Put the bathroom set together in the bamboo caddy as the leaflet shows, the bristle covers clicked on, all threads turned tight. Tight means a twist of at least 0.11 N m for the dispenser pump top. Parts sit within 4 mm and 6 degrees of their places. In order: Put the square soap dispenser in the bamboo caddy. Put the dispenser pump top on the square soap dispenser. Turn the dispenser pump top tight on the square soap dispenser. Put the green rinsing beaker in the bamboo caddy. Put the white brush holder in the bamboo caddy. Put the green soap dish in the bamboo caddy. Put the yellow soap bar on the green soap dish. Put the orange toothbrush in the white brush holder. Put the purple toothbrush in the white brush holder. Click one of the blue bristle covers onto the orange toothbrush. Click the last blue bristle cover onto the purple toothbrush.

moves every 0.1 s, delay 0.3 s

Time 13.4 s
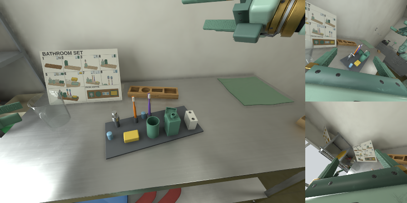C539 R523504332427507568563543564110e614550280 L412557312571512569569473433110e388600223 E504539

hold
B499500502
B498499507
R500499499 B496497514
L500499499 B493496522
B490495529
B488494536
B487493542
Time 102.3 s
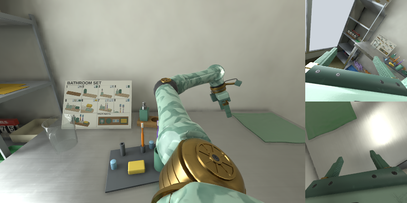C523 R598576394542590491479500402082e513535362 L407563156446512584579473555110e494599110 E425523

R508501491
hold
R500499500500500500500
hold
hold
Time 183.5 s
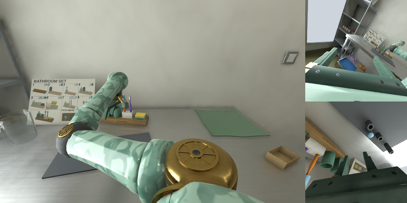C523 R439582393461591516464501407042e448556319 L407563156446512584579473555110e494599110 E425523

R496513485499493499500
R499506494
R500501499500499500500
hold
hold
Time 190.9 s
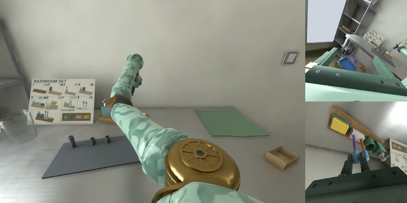C523 R464563430476592532419499441021e471546348 L407563156446512584579473555110e494599111 E425523

hold
hold
R500505500
R500511500
R501514500
R501512499
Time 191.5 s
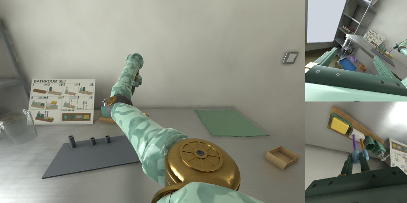C523 R464563430476592532419499441021e471546348 L407563156446512584579473555110e494599110 E425523

R501507499
hold
hold
hold
R500499500500500500521
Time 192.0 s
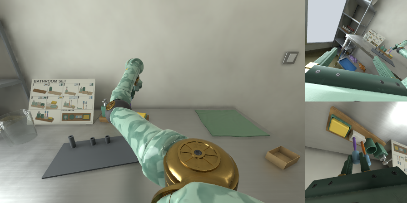C523 R464569430476592532419499441021e470550347 L407563156446512584579473555110e494599110 E425523

hold
hold
hold
R501494500
R501484500
R500471498
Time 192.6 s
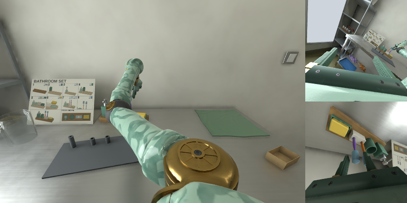C523 R464569430476592532419499441042e470550347 L407563156446512584579473555110e494599110 E425523

R500460494
R501461482
R502473466
R501486454
R501493449
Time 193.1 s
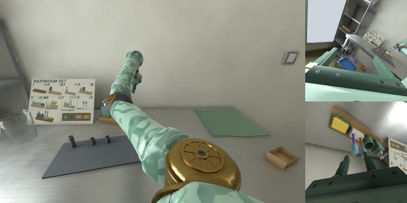C523 R464558429476592532419499441042e471542347 L407563156446512584579473555110e494599110 E425523

R502497453
R502498461
R502499474
R501501487
R501501496
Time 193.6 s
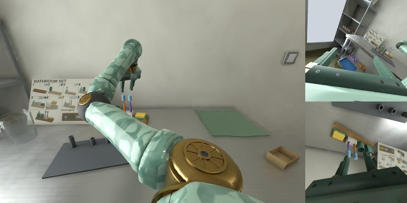C523 R464549407475591533419500441042e456538332 L407563156446512584579473555110e495599110 E425523

hold
hold
R500500499
hold
hold
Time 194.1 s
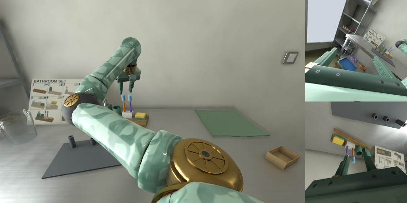C523 R465549400476592532419499441042e452536326 L407563156446512584579473555110e494599110 E425523

hold
hold
hold
hold
hold
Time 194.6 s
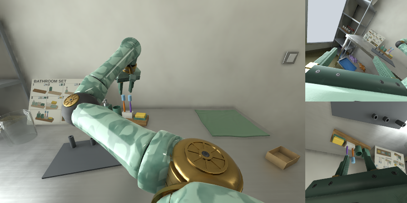C523 R465549400476592532419499441042e452537326 L407563156446512584579473555110e494599110 E425523

hold
hold
hold
hold
hold
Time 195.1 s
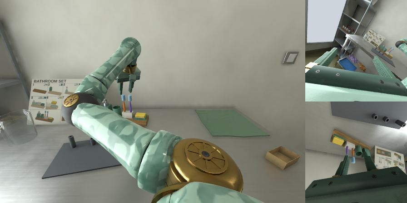C523 R465549400476592532419499441042e452537326 L407563156446512584579473555110e494599110 E425523

done
